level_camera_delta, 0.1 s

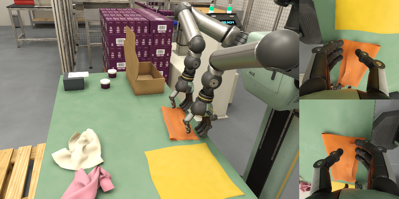R 170 552 954, -17 98 -5, 96 18 22, 30, tips 0 -25 145, 23 23 147, 0 23 146, -23 23 146. L 213 553 752, -15 99 -5, -96 -16 -23, 30, tips 0 25 145, 23 -22 147, 0 -23 146, -23 -23 146. Base. Camera 587, 2 48 88, 100 -4 0

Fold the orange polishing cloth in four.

R499493498502506490492t500503499i500498500m500499500r500499500 L495494499503505488488t500496500i500505500m500505500r500504500 B500500500
